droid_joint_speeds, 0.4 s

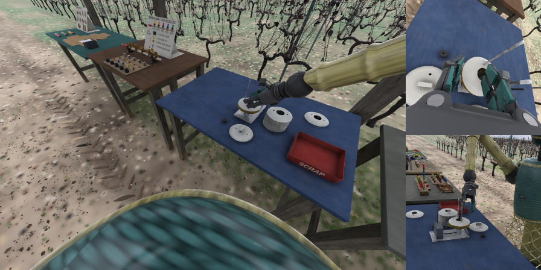R joints 141 20 31 116 -3 -1 115, 747 32 156, 42 58 -69, 90 -38 23, 49. Torso joints 513. Base. Camera 121 31 557, 60 26 -76, 40 -92 0

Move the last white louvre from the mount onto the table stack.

[-0.12, -0.14, 0.04, -0.10, 0.05, 0.09, 0.00, 0.56, 0.000, 0.000, 0.000, -0.002]
